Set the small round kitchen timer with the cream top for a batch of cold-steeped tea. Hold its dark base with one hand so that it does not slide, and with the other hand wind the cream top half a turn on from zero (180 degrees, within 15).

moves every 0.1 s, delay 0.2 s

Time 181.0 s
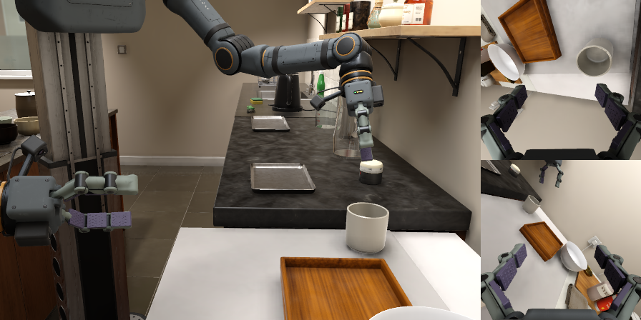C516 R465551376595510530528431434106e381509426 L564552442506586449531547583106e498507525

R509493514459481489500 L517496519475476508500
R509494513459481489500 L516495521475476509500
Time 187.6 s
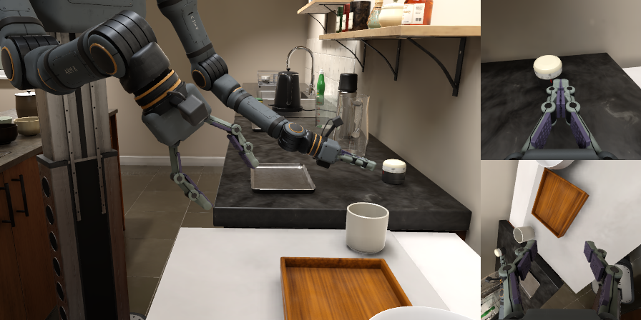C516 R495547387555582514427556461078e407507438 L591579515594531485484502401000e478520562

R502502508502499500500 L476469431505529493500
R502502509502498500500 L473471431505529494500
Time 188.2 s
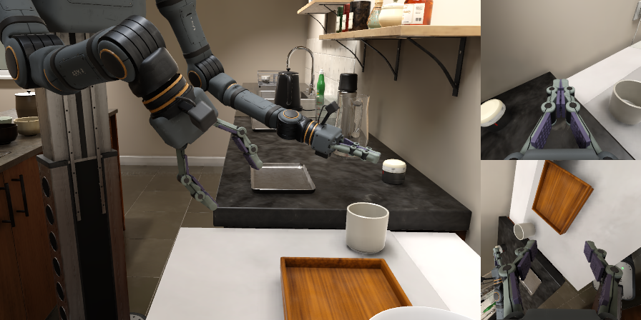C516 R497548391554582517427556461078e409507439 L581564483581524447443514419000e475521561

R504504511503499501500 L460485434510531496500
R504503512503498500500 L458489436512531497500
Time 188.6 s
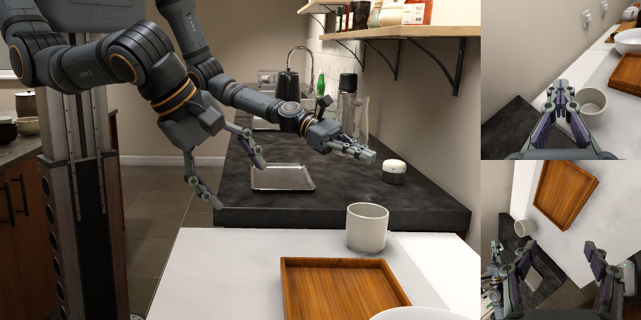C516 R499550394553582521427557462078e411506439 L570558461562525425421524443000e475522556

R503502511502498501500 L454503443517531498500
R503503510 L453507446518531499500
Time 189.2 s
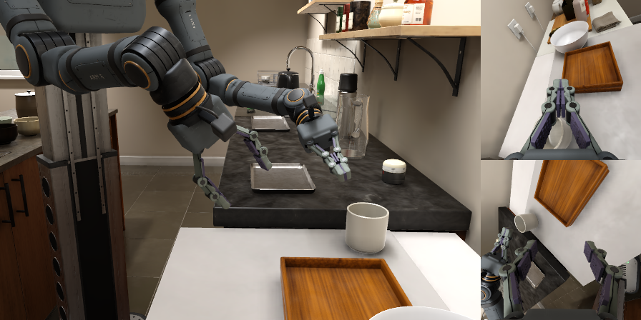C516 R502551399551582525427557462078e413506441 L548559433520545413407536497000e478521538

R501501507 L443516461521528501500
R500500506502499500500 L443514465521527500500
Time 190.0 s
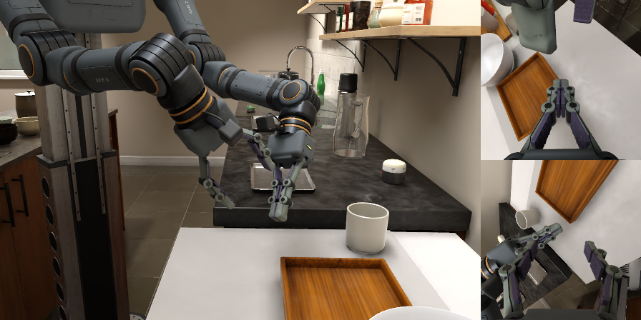C516 R503553403551581529428559463078e414505442 L516569410477576439424525559000e478510508

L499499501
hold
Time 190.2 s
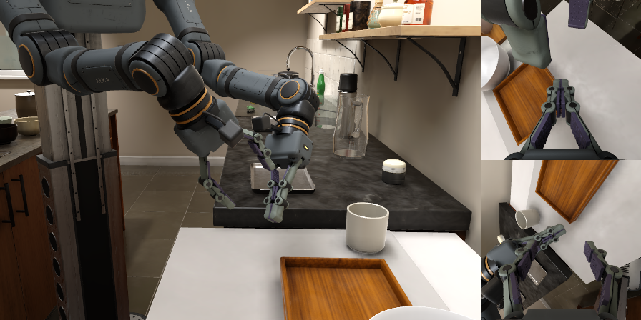C516 R503553403551581529428558463078e414505442 L515569410476577440425524561000e478510507

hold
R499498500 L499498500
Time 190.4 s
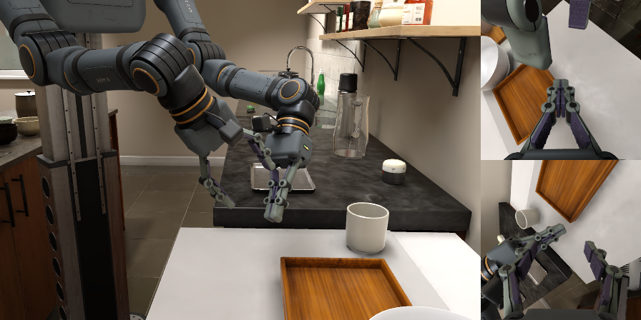C516 R503553403551581529428558463078e414506442 L515569410476577440425524561000e478510507

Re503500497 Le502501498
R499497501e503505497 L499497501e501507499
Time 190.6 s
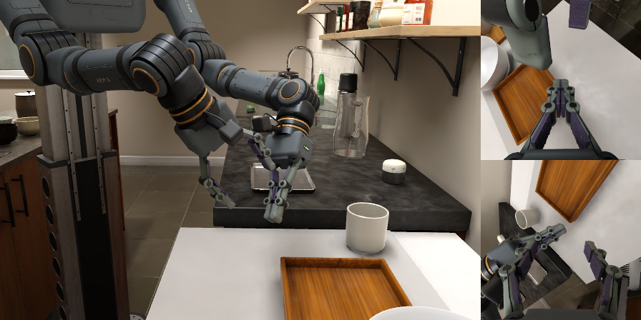C516 R503553403551581529428558463078e414506442 L515569410476577440425524561000e478509506

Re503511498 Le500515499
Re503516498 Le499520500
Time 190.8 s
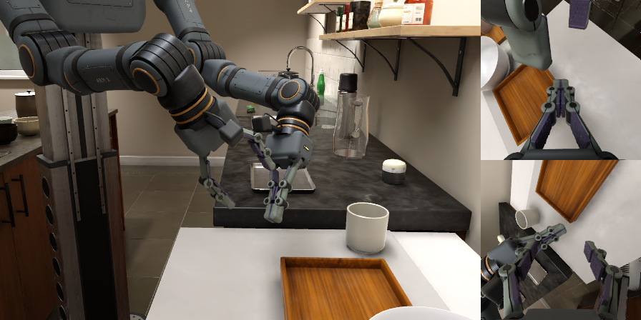C516 R503552403551581529428558463078e414506442 L515569410476577440425524561000e478510506

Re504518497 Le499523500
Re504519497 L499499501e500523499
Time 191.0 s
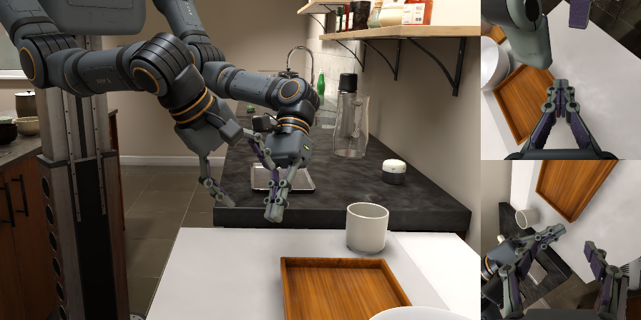C516 R503552403551581529428558463078e414507442 L515568410476577440425524561000e478512507

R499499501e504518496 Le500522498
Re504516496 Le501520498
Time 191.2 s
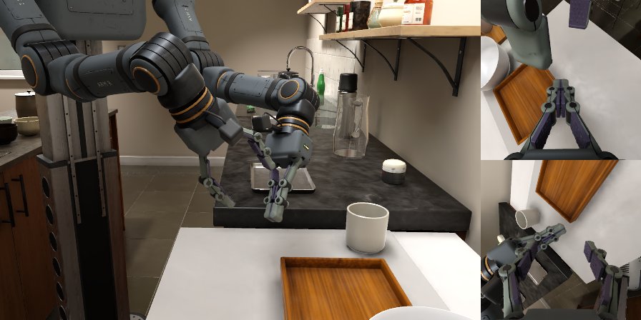C516 R503552403551581529428558463078e414511442 L515568410476577440425524561000e477516507

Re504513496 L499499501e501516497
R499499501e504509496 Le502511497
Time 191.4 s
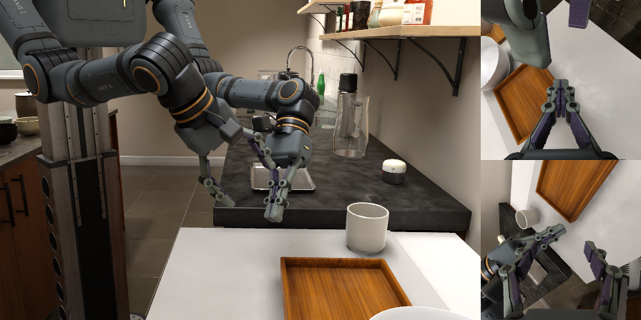C516 R503552403551581529428558463078e414514442 L515568410476577440425524561000e477520507

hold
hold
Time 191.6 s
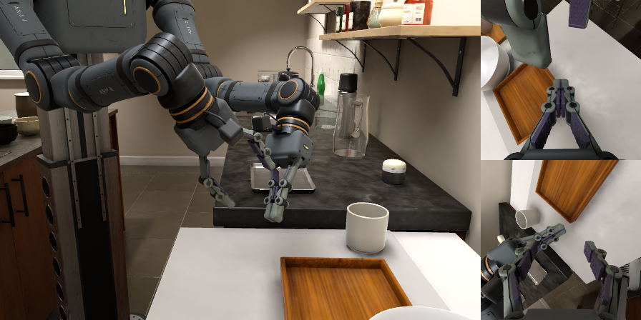C516 R503552403551581529428558463078e415517442 L515568410476577440425524561000e477523507

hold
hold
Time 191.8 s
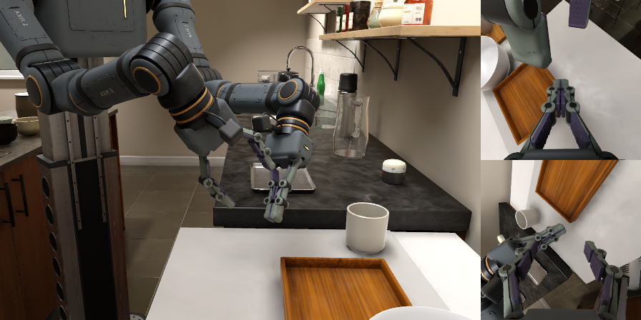C516 R503552403551581529428558463078e415519442 L515569410476577440425524561000e477525507

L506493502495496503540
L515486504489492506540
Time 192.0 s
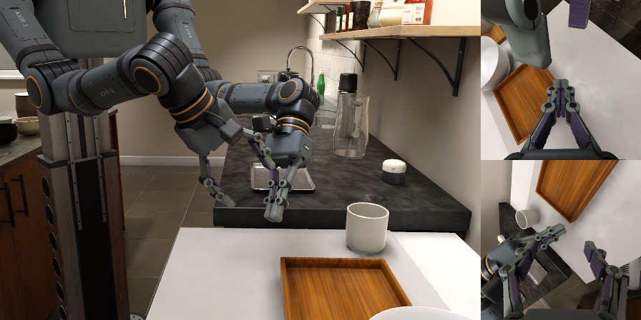C516 R503552403551581529428558463078e415519442 L515568410476577440425524561000e477525507

L528481512482486509540
L538480522477481510540
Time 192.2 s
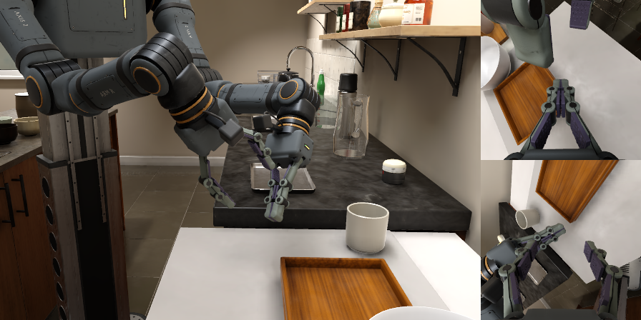C516 R503552403551581529428558463078e415519442 L516568410476575438423524559000e477525507

L546482536475477510540
L551485547474474510540
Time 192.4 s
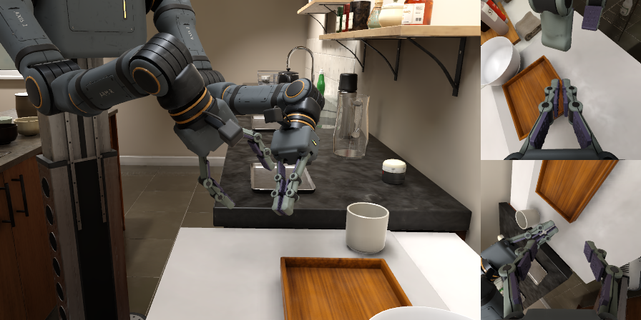C516 R503552403551581529428559463078e415519442 L521565411478567429418526551010e478527511

L551489556476473508540
L549493562478472507540
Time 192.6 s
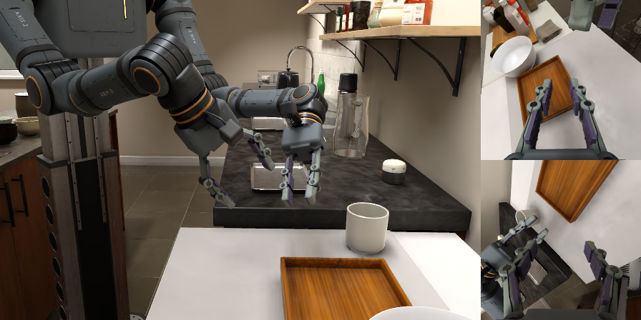C516 R503552403551581529428558463078e415519442 L529562417484555418410527536036e480530519

L546494566481472505540
L544495568483471504534
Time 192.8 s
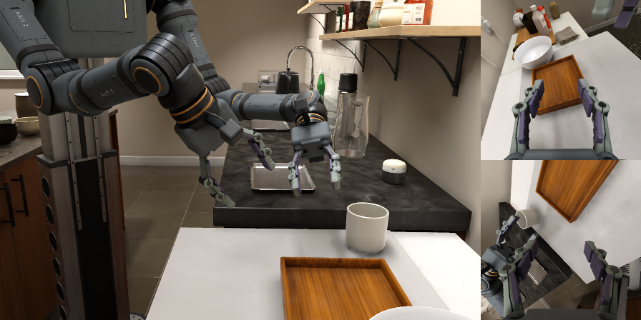C516 R503552403551581529428558463078e415519442 L535560423492546412406526522058e481533531

L542495569486471503500
L541496570487470503500
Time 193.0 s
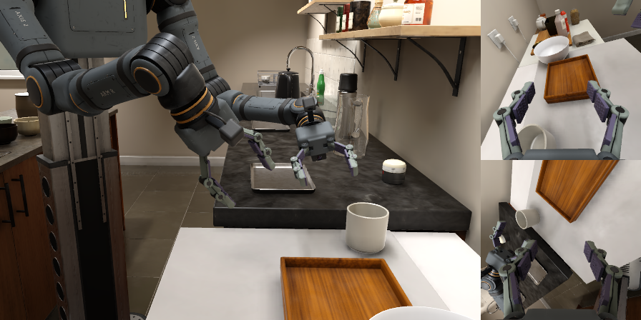C516 R503552403551581529428558463078e415519442 L545559436508534406403523500092e481535543

L541497570489470503500
L541498570490469503500
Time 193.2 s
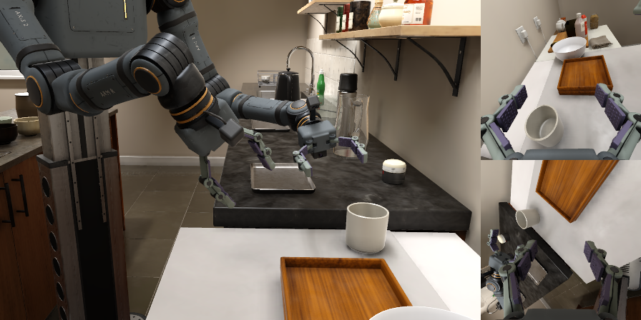C516 R503552403551581529428558463078e415519442 L552558447522527406404521483106e481535554

L542499570492468502500
L542501571494466502500
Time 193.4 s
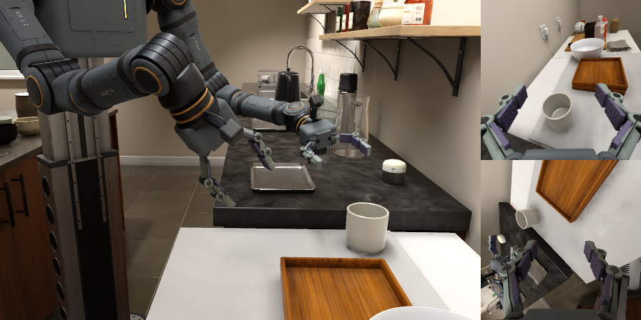C516 R503552403551581529428558463078e415519442 L559558459537522410407517466106e480533564

L543504571496465503500
L542506571497464504500
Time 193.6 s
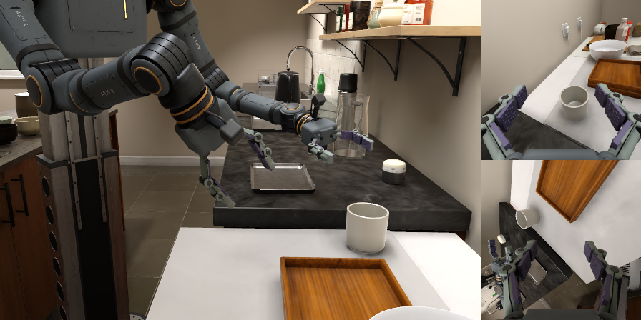C516 R503552403551581529428558463078e415519442 L566558470551519416414513450105e480530572

L542509571499463505500
L540512571500462506500
